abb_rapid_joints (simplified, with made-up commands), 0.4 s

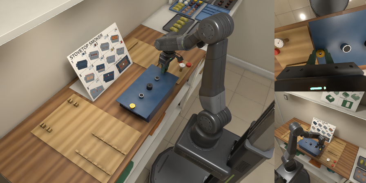R joints 22 29 95 0 55 166, 439 -225 107, 0 0 -100, 13 99 0, 28. Torso joints 396. Base. Camera 95 743 1036, 31 -58 -75, -84 -54 7
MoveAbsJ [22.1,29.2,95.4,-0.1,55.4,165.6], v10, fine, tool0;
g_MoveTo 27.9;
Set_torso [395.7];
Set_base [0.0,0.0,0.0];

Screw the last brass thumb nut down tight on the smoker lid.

MoveAbsJ [22.1,29.3,95.4,-0.1,55.2,165.8], v10, fine, tool0;
g_MoveTo 42.9;
Set_base [0.0,0.1,0.0];
